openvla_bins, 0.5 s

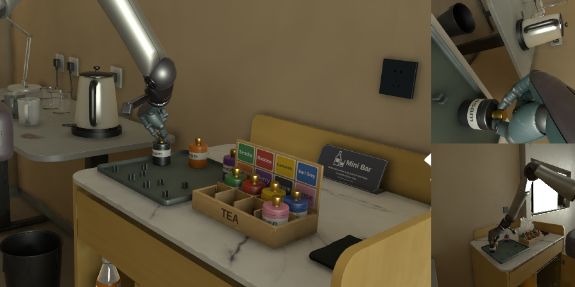R -144 -17 1362, 33 77 54, -66 -22 72, 3, tips 15 35 124, 16 62 125, 6 44 70, -9 40 62, -20 38 55. Base. Camera 417, 5 -97 -25

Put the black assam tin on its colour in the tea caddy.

141 104 88 128 129 128 0 128 128 128 128 128 128 128 128 128 128 128 128 128 128 128 128 128 128
